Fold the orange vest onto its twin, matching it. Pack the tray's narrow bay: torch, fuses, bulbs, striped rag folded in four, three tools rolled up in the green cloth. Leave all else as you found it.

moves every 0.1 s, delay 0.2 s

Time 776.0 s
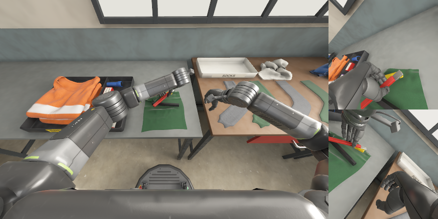C555 R561620341499600500486500599036t515522624i521572625m504572625r488573621l472574610e625580266 L504627369500600500566499425012t516468624i519441626m504442626r488443622l472446609e451579310 E500552

L499495499e500494502
hold
hold
hold
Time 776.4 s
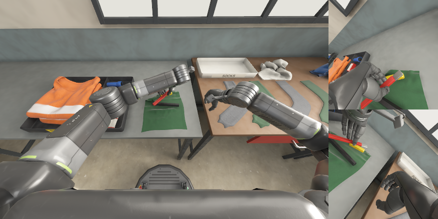C555 R561620341500600500486500599036t515522624i521572625m504572625r488573621l472574610e625580266 L504624369500600500566499425012t516468624i519441626m504442626r488443622l472446609e451577311 E500552

R497498500 L495496498500502500500
R495498500 L491494496500504500500
R492498501500501500500 L485491494500507500500t498473489m500510495
R489498502 L481490493500510500500
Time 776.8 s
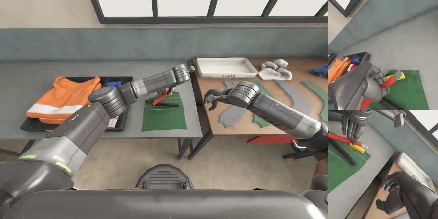C555 R561620341499600500486500599036t515522624i521572625m504572625r488573621l472574610e625580266 L503624369500600500565499424012t516468624i519441626m504442626r488443622l472446609e450577311 E500552

R486498503500502499500 L475488491500513500500
R485497504500502499500 L471486489500515500500
R483497504500502500500 L467486488500516500500
R482498504500503500500 L465487487500517500500e450493491
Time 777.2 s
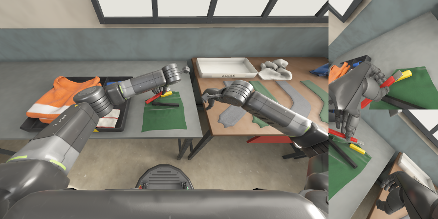C555 R557619342500600500488500599036t515522624i521572625m504572625r488573621l472574610e622582269 L495620366500600500553500415012t515468624i519441626m503442626r488443622l472446609e438576311 E500552

R482499504 L465489486500516500500e450492488
R482498504500503500500 L464489485500516500500
R482499504 L463491485500516500500
R482499504500503500500 L463492485500515500500
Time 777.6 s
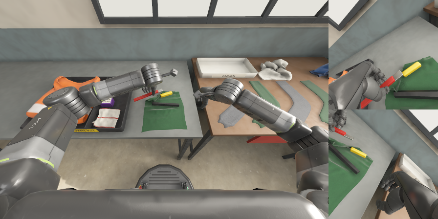C555 R550619344500600500491500600036t515522624i521572625m504572625r488573621l472574610e618585275 L482615361500600500532500405012t515468624i519441626m503442626r488443622l472446609e419574307 E500552

R482499503 L463493485500515500500
R483498504501503500500 L463493485499514500500
R483499504500503500500 L462493485500514500500
R483499504500503500500 L464494485500513500500e462488469
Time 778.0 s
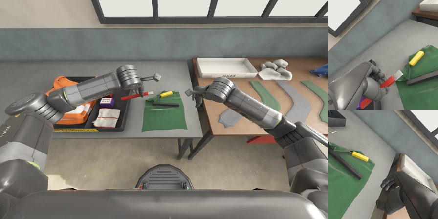C555 R543619346500600500495500600036t515522624i521572625m504572625r488573621l472574610e612588281 L467613355500600500512500401012t515468624i519441626m503442626r488443622l473446609e400572299 E500552

R485499502 L468496486500511500500
R488499502501502499500 L474497488500509500500
R492499502 L481498490500506500500
R494499501500501500500 L486498493500504500500
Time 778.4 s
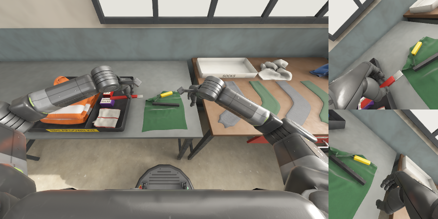C555 R537619348500600500498500600036t515522624i521572625m504572625r488573621l472574610e606590285 L454611350500600500495500400012t515468624i519441626m503442626r488443622l472446609e385569287 E500552

L493498496
R499499499 L497498499500501500500
Lt498473489i501518493m501511495r500502500
hold
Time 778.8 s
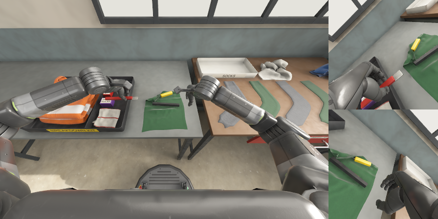C555 R535619348500600500500500600036t515522624i521572625m504572625r488573621l472574610e603591287 L449611348501600500490500401012t515468624i519441626m503442626r488443622l472446609e380567280 E500552

hold
Li498515494r500504498
R501499499
R502499499 L502499498
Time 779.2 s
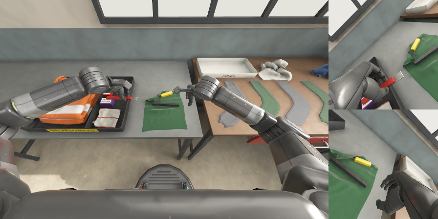C555 R535619348500600500500500600036t515522624i521572625m504572625r488573621l472574610e603591287 L449611348501600500489500401012t514468624i522442626m504441626r487442622l472446609e380567280 E500552

hold
Li500516494m501512494r500501500
hold
hold
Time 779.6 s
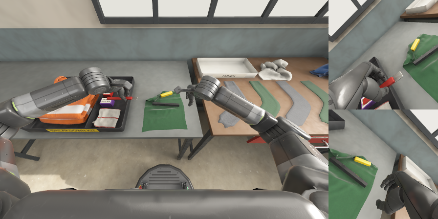C555 R536619348500600500499500600036t515522624i521572625m504572625r488573621l472574610e603591287 L449611348501600500489500401012t513468624i521441626m504441626r487443622l472446609e380567280 E500552

R496499503500499500500t500497500i500503500m500503500r500503500l501504500 Lt501473489i498514494r500502499
R491499507500498500500
R485499512500496500500t500497500
R482500516500494500500
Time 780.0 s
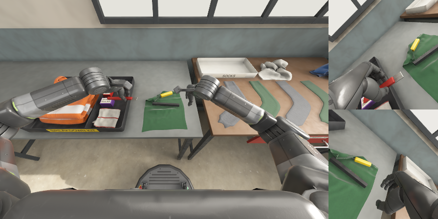C555 R534619349500600500499500600039t515520624i521574625m504574625r488575621l473577610e603591288 L449611348501600500489500401012t513468624i522442626m504441626r487443622l472446609e380567280 E500552

R476501521500492500500
R472502525501491501500 Lt502473489m501513493
R470502527501490501500e475495518
R471503528501490500500e475493518
